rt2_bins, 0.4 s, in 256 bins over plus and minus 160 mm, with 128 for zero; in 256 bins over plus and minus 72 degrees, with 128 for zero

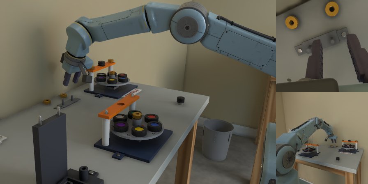R 830 124 75, 41 -9 -91, -17 -99 2, 33. Base. Camera 224 867 367, 39 -86 -32, -90 -43 5

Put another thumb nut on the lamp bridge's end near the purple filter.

0 155 116 102 127 123 146 139 128 128 128
